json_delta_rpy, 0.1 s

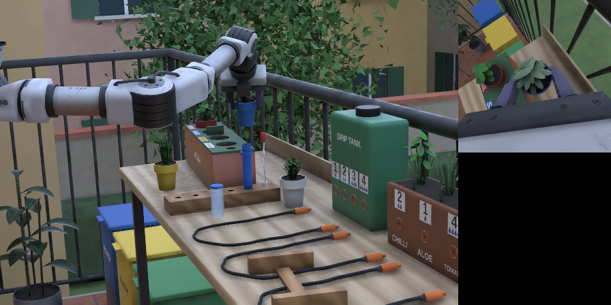R 878 252 170, 20 63 -75, 95 -31 0, 56. Base. Camera 341 -1628 467, 24 95 -21, 96 -26 -5

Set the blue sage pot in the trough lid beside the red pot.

{"arm": {"position": {"x": -22.3, "y": -2.0, "z": 6.9}, "rotation": {"roll": 0.0, "pitch": 0.0, "yaw": -1.5}, "grip": 0.47}}
